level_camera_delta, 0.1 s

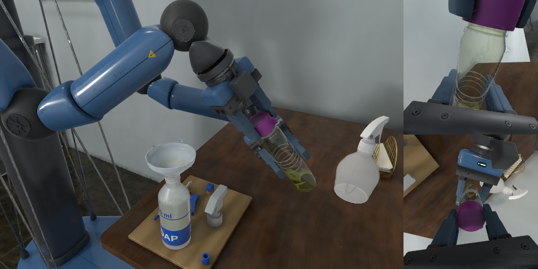R 112 217 453, 62 78 6, 62 -54 58, 46. L 180 298 443, 27 8 -96, -77 62 -16, 50. Base. Camera 444, 0 47 88, 100 0 0

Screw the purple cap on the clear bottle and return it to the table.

R500500500502502500527 L499499500500500500492 B500500500
